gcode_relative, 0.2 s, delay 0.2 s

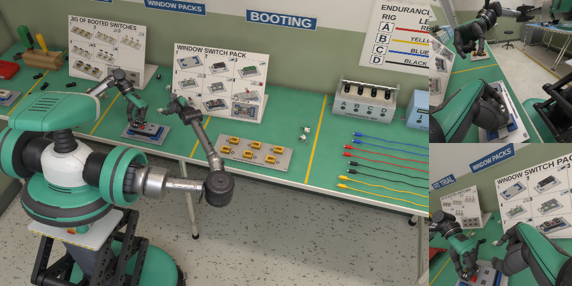R 518 -151 143, 3 82 -57, 100 -5 -1, 17, tips 15 25 124, 15 69 126, 7 44 74, -10 40 66, -21 39 59. L 473 -10 57, -56 1 -83, 1 100 0, 11, tips 16 -28 124, 15 -63 125, 7 -45 63, -10 -43 56, -22 -41 51. Base. Camera -587 -797 1338, 61 25 -75, 31 -95 -6

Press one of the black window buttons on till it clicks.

T1 G91 G1 X0.0 Y0.0 Z0.0 A0.0 B0.0 C0.0 S16.9
T1 M100 (thumb) 0.0 -1.5 0.5
T1 M100 (index) 0.0 1.1 0.0
T2 G91 G1 X0.3 Y0.7 Z0.1 A0.0 B0.0 C0.0 S0.0
T2 M100 (thumb) 0.1 3.6 0.6
T2 M100 (index) -0.8 -2.8 1.0
